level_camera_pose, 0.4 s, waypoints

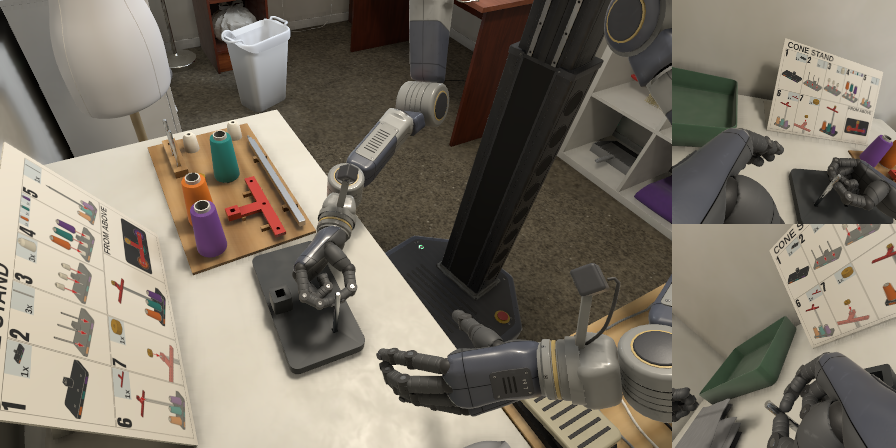R 19 567 370, 42 22 -88, -90 1 -43, 0, tips 19 36 107, 19 54 108, 7 45 63, -10 43 57, -22 42 51. L 126 492 280, -43 57 70, 85 0 52, 96, tips 15 12 123, 21 -106 124, 4 -106 125, -13 -107 122, -28 -104 102. Base. Camera 663, 2 72 69, 100 -3 0
R505642343542522412410501457000t500500500i500500500m500500500r500500500l500500500 L531623320457557570585500552096t500500500i500500500m500500500r500500500l500500500 B500500500

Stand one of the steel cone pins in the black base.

R505644343543523412410502457000t500514493i502487492r500501499
